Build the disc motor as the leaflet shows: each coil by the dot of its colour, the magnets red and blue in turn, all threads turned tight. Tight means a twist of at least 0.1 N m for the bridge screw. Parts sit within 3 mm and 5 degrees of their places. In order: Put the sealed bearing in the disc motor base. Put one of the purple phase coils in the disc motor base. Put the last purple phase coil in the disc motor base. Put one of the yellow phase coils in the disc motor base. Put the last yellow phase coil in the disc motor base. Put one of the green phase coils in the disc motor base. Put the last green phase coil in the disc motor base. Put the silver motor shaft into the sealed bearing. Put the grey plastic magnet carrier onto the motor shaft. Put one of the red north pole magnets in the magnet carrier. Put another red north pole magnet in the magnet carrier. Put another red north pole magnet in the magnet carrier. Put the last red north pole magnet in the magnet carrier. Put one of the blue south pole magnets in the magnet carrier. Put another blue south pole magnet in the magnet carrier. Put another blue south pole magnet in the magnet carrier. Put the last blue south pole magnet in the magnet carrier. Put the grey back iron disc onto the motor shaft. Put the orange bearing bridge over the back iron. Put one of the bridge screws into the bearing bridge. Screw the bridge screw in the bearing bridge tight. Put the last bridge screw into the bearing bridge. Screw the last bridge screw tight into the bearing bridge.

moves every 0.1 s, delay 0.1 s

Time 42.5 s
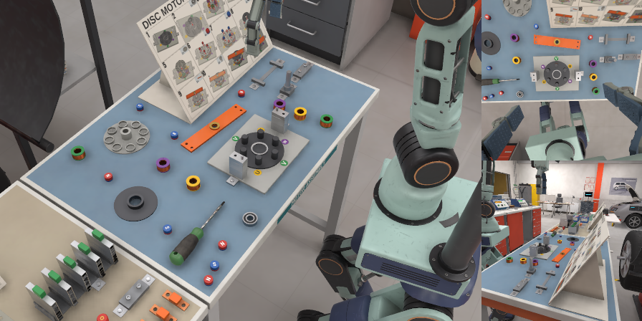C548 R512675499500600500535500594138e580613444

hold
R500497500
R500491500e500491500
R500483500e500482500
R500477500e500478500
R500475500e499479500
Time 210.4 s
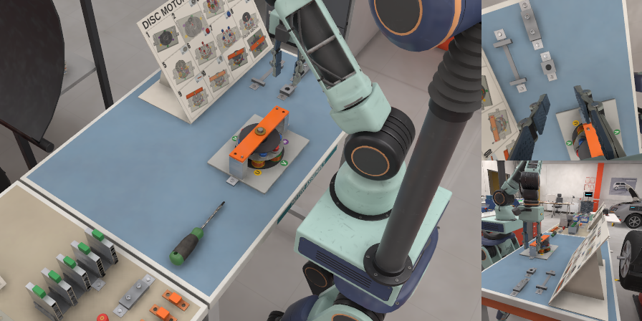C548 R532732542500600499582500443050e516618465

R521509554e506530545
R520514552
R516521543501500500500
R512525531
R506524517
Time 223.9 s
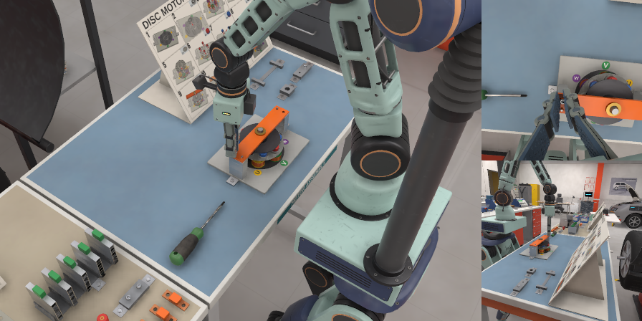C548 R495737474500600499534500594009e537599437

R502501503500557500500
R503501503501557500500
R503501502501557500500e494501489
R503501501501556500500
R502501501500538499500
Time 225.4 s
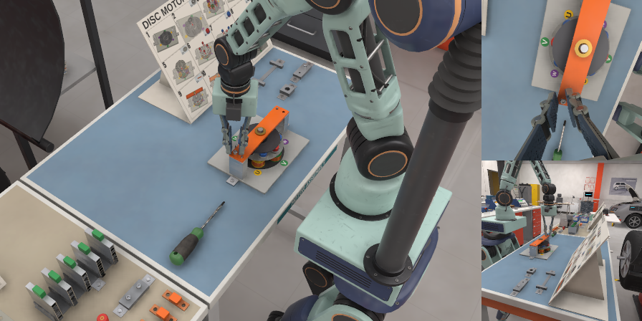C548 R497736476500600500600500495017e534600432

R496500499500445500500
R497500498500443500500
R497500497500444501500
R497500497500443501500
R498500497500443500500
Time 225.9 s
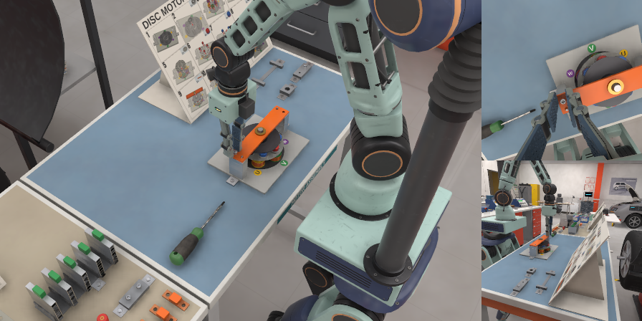C548 R496736475500600500556500583017e537599436

R499500496500442499500
R500500496500443500500
R501501496500444500500
R501501498500462500500
R501501499500485500500
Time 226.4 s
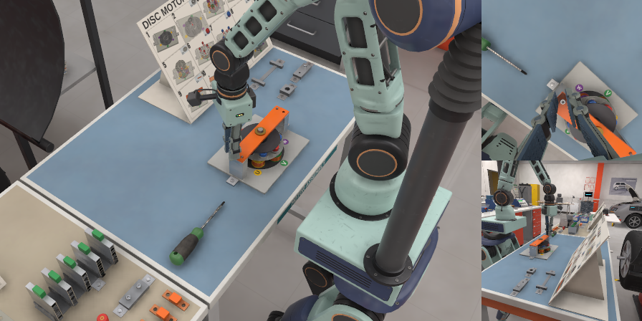C548 R495736473500600500456500590017e539598439

hold
hold
R500501500500501500483
hold
hold
hold
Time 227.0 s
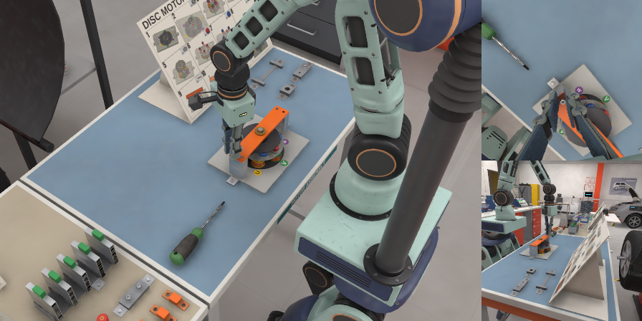C548 R495737472500600500451500587010e540598439

hold
hold
R500500501500509500500
R499500503500531500500e495501495
R499500504500550500500
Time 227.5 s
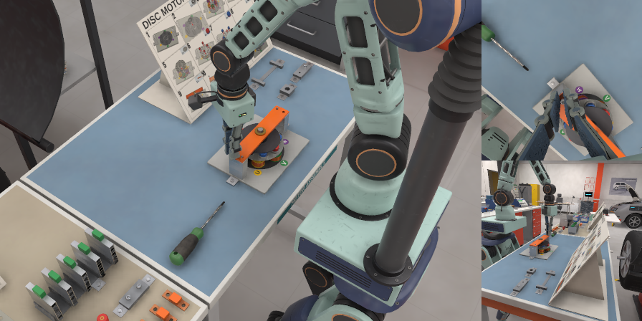C548 R495737473500600500456500590009e540598439

R500500504500556500500
R501500504500557500500
R502500504500556499500
R502500503500557499500
R503500503500557500500
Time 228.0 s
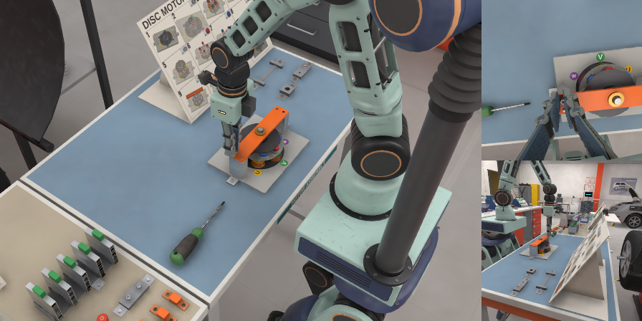C548 R495737475500600500553500585009e537599436

R504500502500558500500e494501490
R504500501500558500500
R503500500500549500500
R502500500500526500500
hold
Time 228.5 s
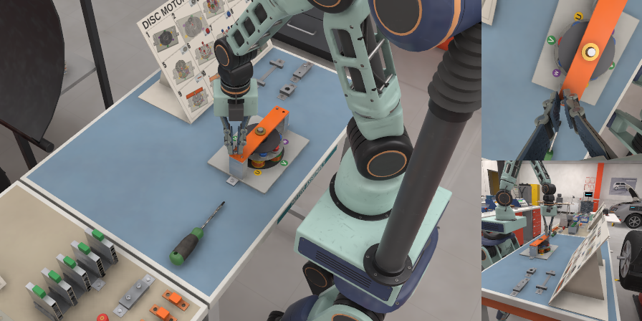C548 R497737476500600500600500497009e534600432

hold
R500500500500500500510
R500500500500500500508
hold
hold
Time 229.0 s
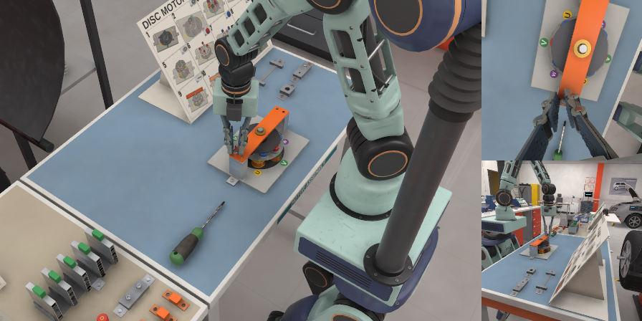C548 R498736476500600500600500491017e534600432

R499500500500498500500
R498500500500480500500
R497500499500457500500
R496499499500446500500
R496499499500443500500
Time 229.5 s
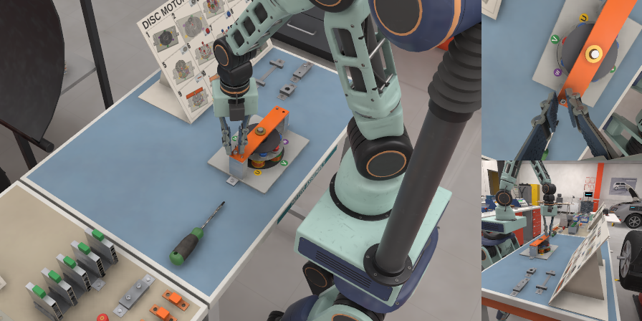C548 R497736475500600500598500522017e535600433

R497500498500443500500
R498500497500443500500
R499500496499443500500
R499500496499444500500
R500501496500443500500
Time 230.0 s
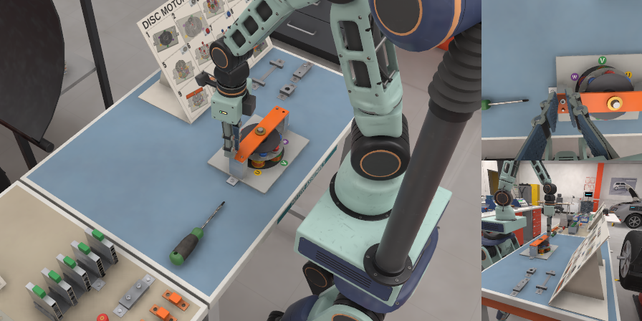C548 R495736474500600500526500597017e538599437

R501501496500445500500
R501500498500463500500
R500500499500486500500
hold
R500500500500500500500
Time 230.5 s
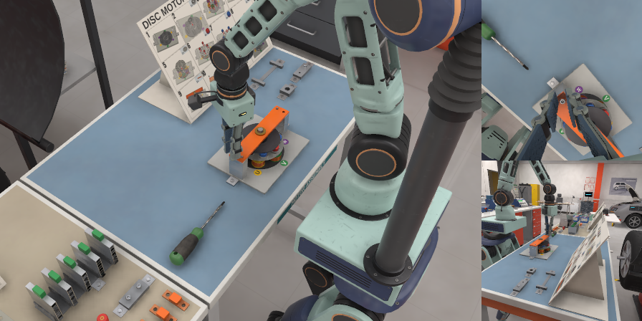C548 R495737473501600500451500587017e540598439

hold
R500500500500500500483
hold
hold
hold
hold
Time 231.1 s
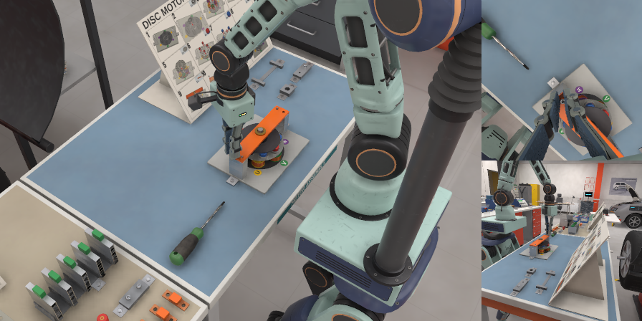C548 R495737472501600500451500587010e540598439

hold
R500500500500502500500
R500500502500520501500e496501496
R499500503500542501500
R499501504500554500500
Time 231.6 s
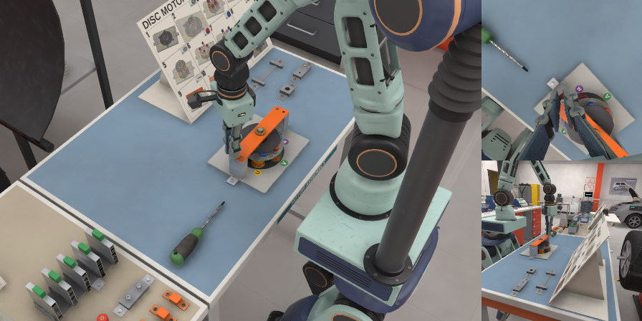C548 R495737473500600500462500593009e539598438

R500501504500557500500
R501501504500557500500
R502500504500556500500
R502500503500557500500
R503500502500557500500
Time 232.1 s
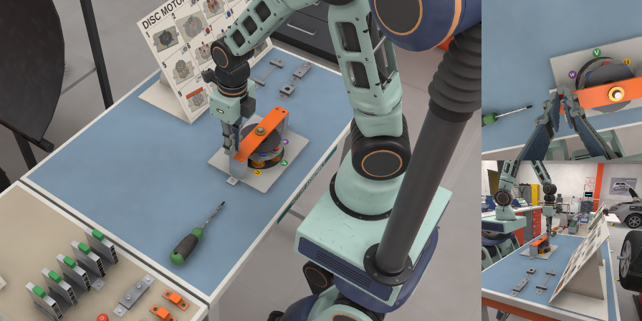C548 R496737475500600500562500578009e536599436

R503500502500557500500
R503500501500555499500e493503489
R502500500500538499500
R501500500500514500500
hold
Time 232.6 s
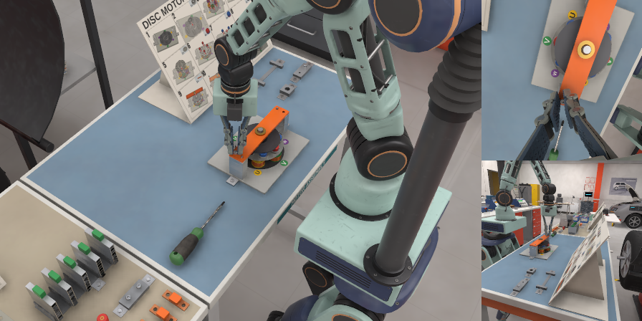C548 R497737476500600500600500493009e534600432

R500500500500500500500
hold
R500500500500500500510
R500500500500500500508
hold
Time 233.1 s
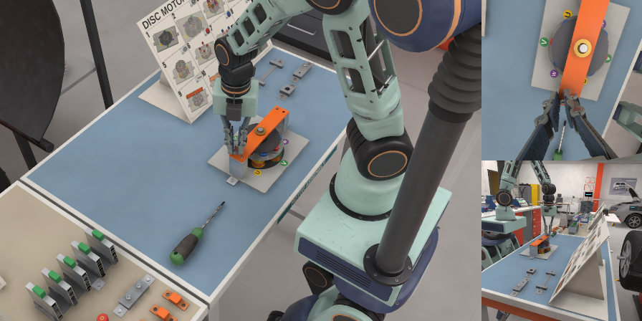C548 R497737476500600499600500491014e534600432

R500501500
R500501500500498500500
R499500500500480500500
R497500500500457500500
R496500500500446500500
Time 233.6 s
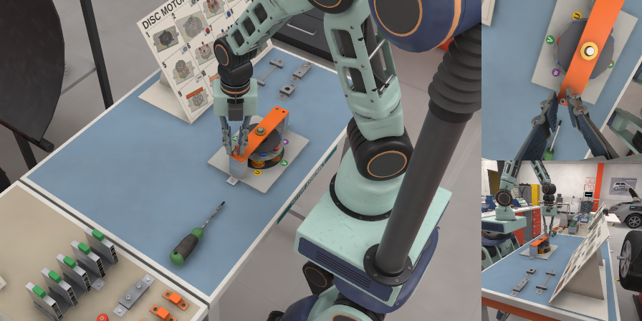C548 R497736476500600500599500512017e534600432

R496500498500444500500
R497500497500443501500
R498500497500443501500
R499499497500443500500
R499500496500443500500
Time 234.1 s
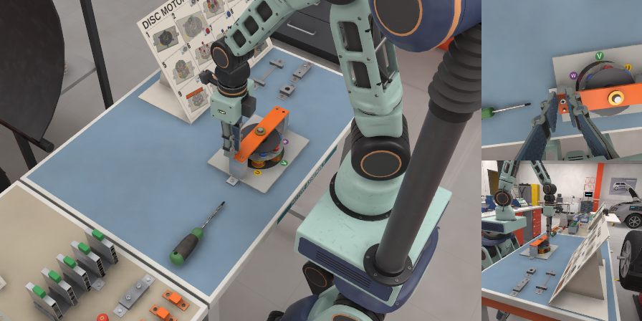C548 R495736474500600500536500593017e537599437

R500500496500443500500
R501501496500444500500
R501501498500463500500
R500500499500486500500
R500500500
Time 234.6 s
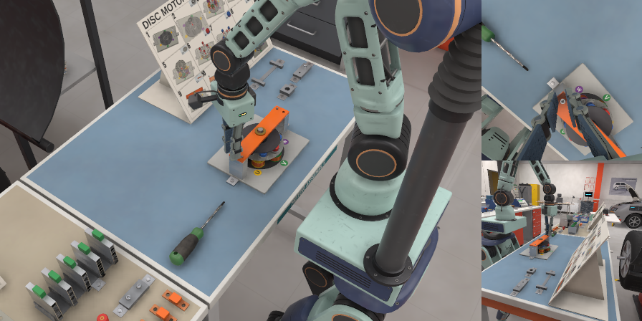C548 R496736473500600500451500587017e540598439

hold
R500501500500500500483
hold
hold
hold
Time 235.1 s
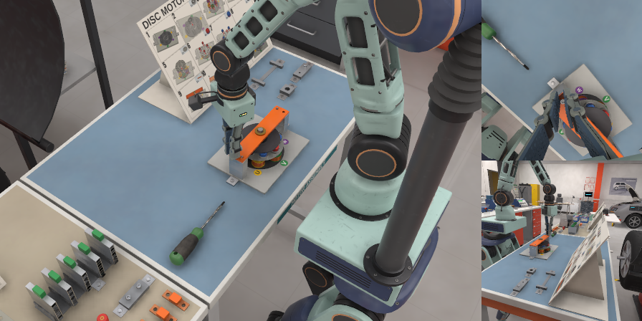C548 R495737472500600500450500587010e540599439

hold
hold
R500500501500502500500
R500500502500520500500e495500496
R499500503500543500500
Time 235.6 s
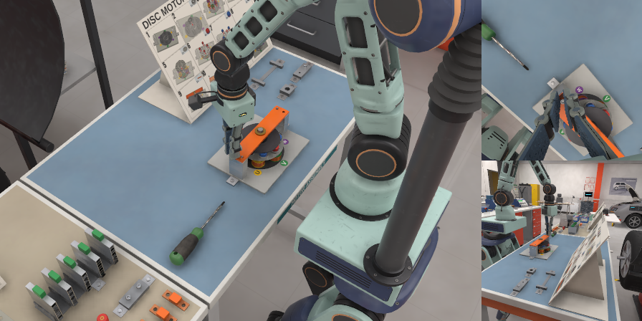C548 R495737473500600500455500589009e540599439

R500500504500555500500
R500500504500557500500
R501500504500557499500
R502500504500557500500
R503500503500557500500
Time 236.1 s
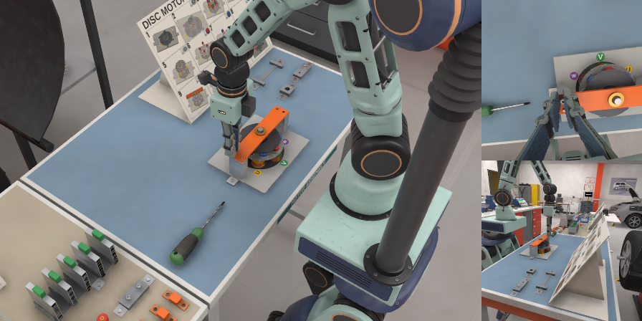C548 R496737475500600500553500585009e536599437

R503500502500557500500
R504500501500557499500e494502490
R504500501500556500500e493503489
R503500500500538500500
R501500500500515500500
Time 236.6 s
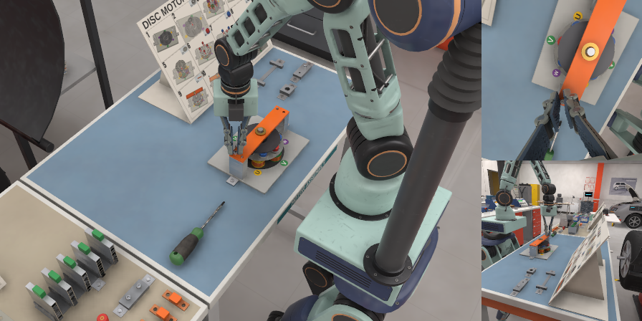C548 R497737476500600500600500497009e534600432

hold
hold
R500500500500499500510
R500500500500499500508
hold
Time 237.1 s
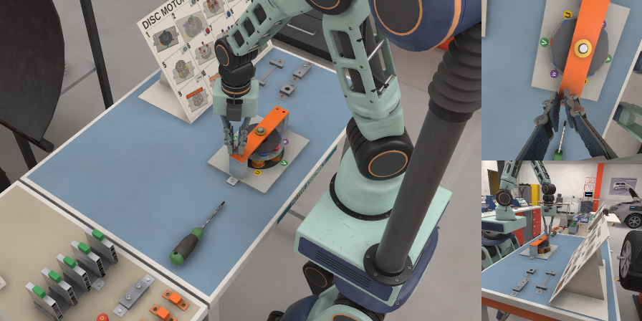C548 R497737476500600500600500491014e534600431

hold
R500501500500498500500
R499500500500481500500
R497500500500458500500
R496500500500446500500
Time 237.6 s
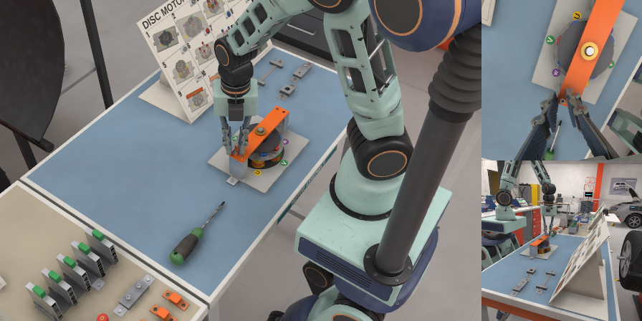C548 R497736476500600500599500512017e534600432

R496500498500443500500
R497500497500442500500
R498500497500443500500
R498500497500443500500
R499500496500443500500
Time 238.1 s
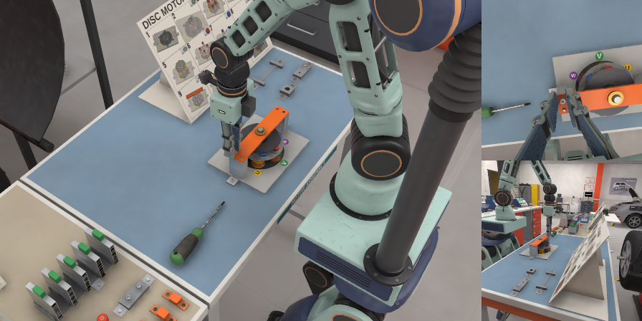C548 R495736474500600500535500594017e537599436

R500500496499444500500
R501501496499445500500
R501501498500463500500
R500501499500486500500
hold
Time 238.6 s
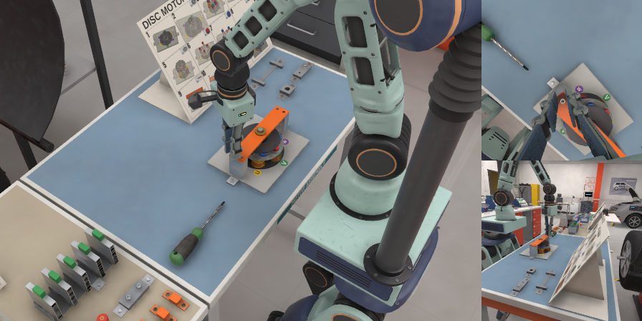C548 R496737473500600500451500587018e540598439

R500501500500500500500
R500501500500500500491
R500501500500501500483
hold
hold
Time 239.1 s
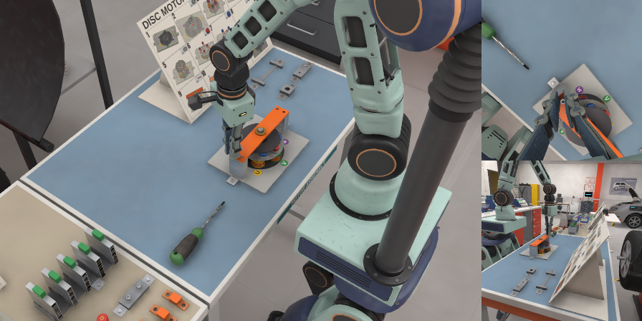C548 R496737473501600500451501587010e539598439

hold
hold
R500500500500501500500
R499500502500519500500
R499500503500543500500e495501494
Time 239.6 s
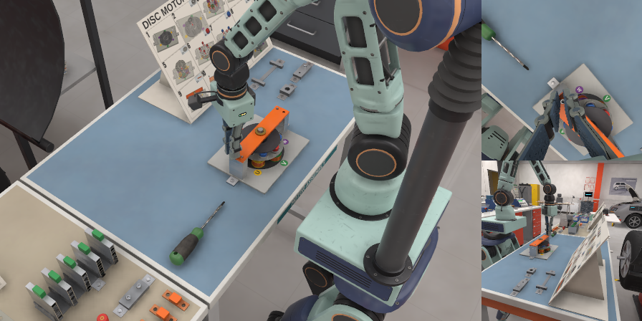C548 R495737473501600500455501589009e539598439

R499500504500555500500
R500500504501556500500
R501500504501557500500
R502500504500557500500
R502500503500556500500
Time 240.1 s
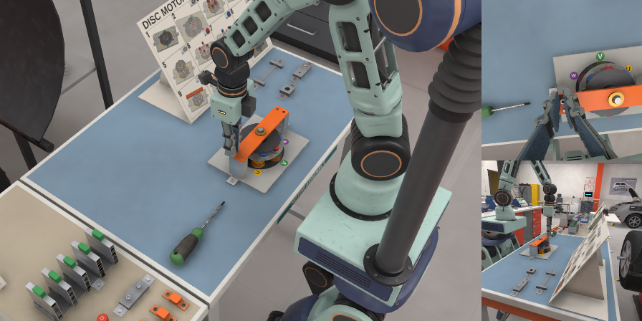C548 R496737475500600500554500584009e537599437

R503500503500557500500e493501491
R503500502500557500500
R504500501500556499500
R502500500500538500500
R501500500500515500500
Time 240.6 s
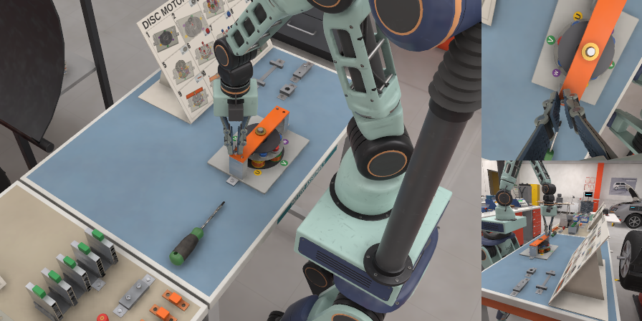C548 R497737476500600500600500498009e534600432

hold
hold
R500500500500500500510
R500500500500500500508
hold
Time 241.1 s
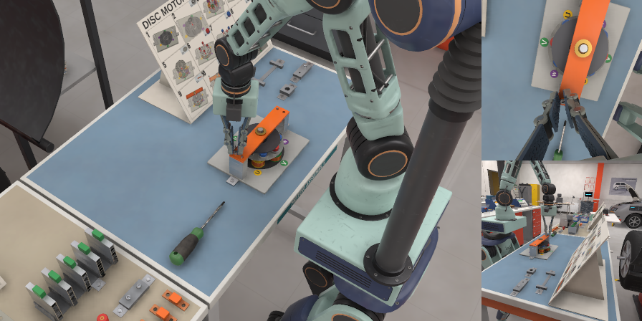C548 R497737476500600500600500491015e534600432

hold
hold
hold
R500500500500498500500
R499500500500480500500
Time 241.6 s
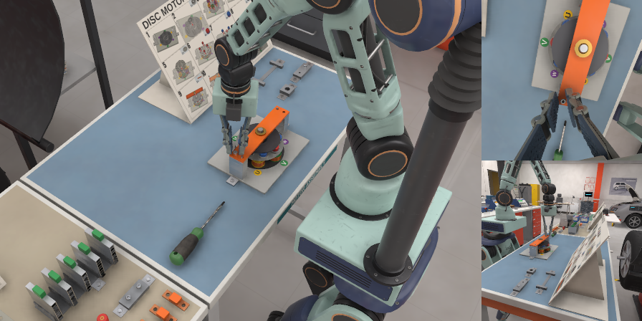C548 R497737476500600500600500491017e534600432

R497499500500458500500
R496499499500445500500
R496500498500443500500
R497500498500443500500
R498500497500443500500
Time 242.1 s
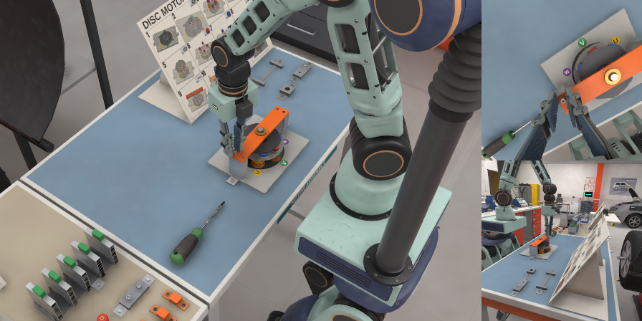C548 R496736475500600500572500569017e536599435

R499500496500443500500
R499500496499443500500
R500500497499443500500
R501501497500444500500
R501501497500463500500
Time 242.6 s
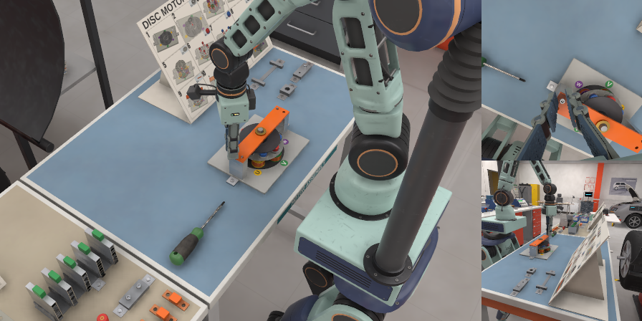C548 R495736473500600499472501596017e539599439

R500500499500486500500
hold
R500500500
R500500500500501500483
hold
